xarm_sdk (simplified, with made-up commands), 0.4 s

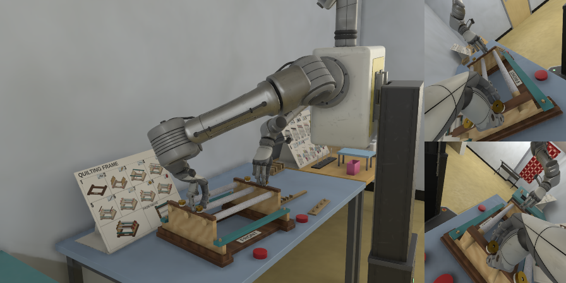R 425 -275 179, 1 -1 -100, 1 100 -1, 31, tips 15 27 134, 26 74 135, 7 74 135, -11 43 71. L 529 94 182, 0 2 -100, 17 99 1, 31, tips 15 -27 134, 25 -74 136, 7 -74 135, -11 -43 71. Base. Camera -212 1291 739, 48 -85 -22, -87 -49 -3
right.set_servo_cartesian([424.8, -275.1, 179.1, -179.5, 0.5, 179.4])
right.set_gripper_position(254)
right.move_thumb(14.6, 26.9, 134.5)
right.move_index(25.6, 74.1, 135.3)
right.move_middle(6.5, 73.9, 135.2)
right.move_ring(-11.0, 43.2, 70.7)
left.set_servo_cartesian([529.4, 94.4, 182.0, 179.2, -0.4, 170.3])
left.set_gripper_position(256)
left.move_thumb(14.7, -26.8, 134.0)
left.move_index(25.4, -74.3, 135.6)
left.move_middle(6.7, -74.0, 135.5)
left.move_ring(-10.6, -43.1, 71.1)
base.move(0.0, 0.0, 0.0)

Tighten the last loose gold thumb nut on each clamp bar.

right.set_servo_cartesian([422.8, -271.8, 181.5, -180.3, -0.4, 226.2])
right.set_gripper_position(256)
right.move_thumb(14.5, 27.0, 134.5)
right.move_index(25.6, 74.5, 135.3)
right.move_middle(6.6, 73.6, 135.2)
right.move_ring(-11.0, 43.2, 71.7)
left.set_servo_cartesian([527.5, 93.1, 182.4, 180.0, -0.2, 216.4])
left.set_gripper_position(255)
left.move_thumb(14.1, -26.4, 134.0)
left.move_index(25.4, -73.5, 135.6)
left.move_middle(6.7, -74.6, 135.5)
left.move_ring(-10.7, -43.1, 71.2)
